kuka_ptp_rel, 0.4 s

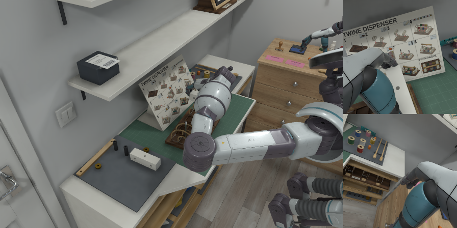R joints -6 72 87 132 93 -98 25, 433 -508 290, 0 0 -100, 100 0 0, 119, tips 21 -14 152, 30 130 154, 6 130 155. L joints 125 61 -79 129 57 -81 94, 702 182 168, 14 -27 -95, -94 -34 -4, 119, tips 23 26 145, 31 -140 147, 7 -140 149. Torso joints 293. Base. Camera -72 1154 1034, 57 -53 -63, -69 -72 -1

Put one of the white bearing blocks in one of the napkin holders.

L: PTP_REL {A1 -0.44, A2 0.17, A3 -0.11, A4 0.05, A5 -0.45, A6 0.32, A7 0.03}
